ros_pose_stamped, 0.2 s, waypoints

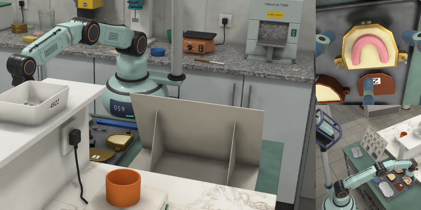R 660 -140 51, 0 0 -100, -58 -81 0, 101, tips 0 -58 147, 51 30 146, -51 29 146. Base. Camera 1977 746 741, -90 -27 -35, -30 95 3
pose: {position: {x: 0.6604, y: -0.1396, z: 0.0515}, orientation: {x: -0.952, y: 0.306, z: -0.001, w: 0.001}}
gripper: {position: 0.1010}
thumb: {thumb_x: 0.0000, thumb_y: -0.0583, thumb_z: 0.1467}
index: {index_x: 0.0507, index_y: 0.0295, index_z: 0.1463}
middle: {middle_x: -0.0507, middle_y: 0.0294, middle_z: 0.1463}
base: {forward: 0.0000, left: 0.0000, turn_left: 0.000}

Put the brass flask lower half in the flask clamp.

pose: {position: {x: 0.6599, y: -0.1397, z: 0.0360}, orientation: {x: -0.952, y: 0.305, z: -0.002, w: 0.007}}
gripper: {position: 0.1008}
thumb: {thumb_x: 0.0000, thumb_y: -0.0586, thumb_z: 0.1467}
index: {index_x: 0.0510, index_y: 0.0297, index_z: 0.1463}
middle: {middle_x: -0.0509, middle_y: 0.0297, middle_z: 0.1463}
base: {forward: 0.0003, left: -0.0003, turn_left: 0.000}
